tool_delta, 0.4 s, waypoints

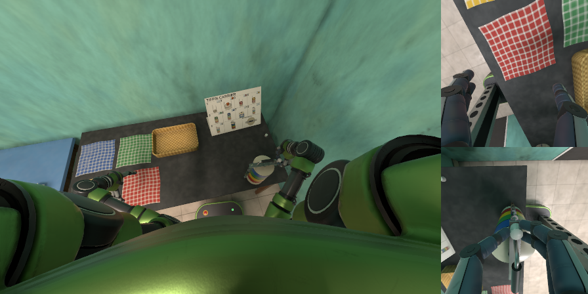R 315 737 279, -1 100 -6, 27 -5 -96, 14, tips 0 -15 145, 12 16 147, -12 16 147. L -496 798 154, 0 100 0, 24 0 97, 126, tips 0 75 145, 12 -74 147, -12 -74 147. Base. Camera 1027, 0 90 43, 100 0 0

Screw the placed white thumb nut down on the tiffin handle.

R500500500500500453500t500501500i500500500m500500500 L500500500 B500500500
